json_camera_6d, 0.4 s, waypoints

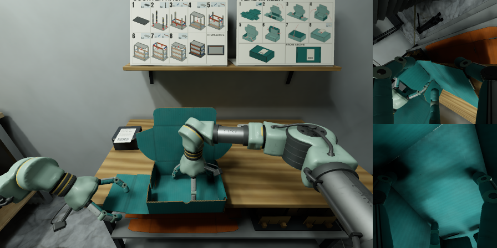R 22 229 599, 0 86 52, -86 26 -45, 142, tips 0 -80 146, 70 40 147, -70 40 147. L -222 261 509, 68 58 45, -73 56 38, 80, tips 0 48 146, 42 -24 147, -41 -24 146. Base. Head 0 31. Camera 521, 0 -86 -52
{"right": {"position": [0.022, 0.229, 0.599], "rotation": [0.518, 0.444, -0.731, -0.855, 0.265, -0.446], "gripper": 0.142, "thumb": [0.000, -0.080, 0.146], "index": [0.070, 0.040, 0.147], "middle": [-0.070, 0.040, 0.147]}, "left": {"position": [-0.222, 0.261, 0.509], "rotation": [0.036, 0.592, -0.805, -0.732, 0.564, 0.382], "gripper": 0.080, "thumb": [0.000, 0.048, 0.146], "index": [0.042, -0.024, 0.147], "middle": [-0.041, -0.024, 0.146]}, "base": [0.000, 0.000, 0.000], "head": [-0.002, 0.540]}

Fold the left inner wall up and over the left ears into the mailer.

{"right": {"position": [0.022, 0.236, 0.603], "rotation": [0.521, 0.442, -0.730, -0.853, 0.269, -0.447], "gripper": 0.142, "thumb": [0.000, -0.078, 0.147], "index": [0.068, 0.039, 0.148], "middle": [-0.071, 0.040, 0.147]}, "left": {"position": [-0.190, 0.190, 0.474], "rotation": [0.027, 0.592, -0.806, -0.732, 0.561, 0.387], "gripper": 0.080, "thumb": [0.000, 0.048, 0.147], "index": [0.042, -0.024, 0.147], "middle": [-0.042, -0.024, 0.146]}, "base": [0.000, 0.000, 0.000], "head": [0.001, 0.543]}
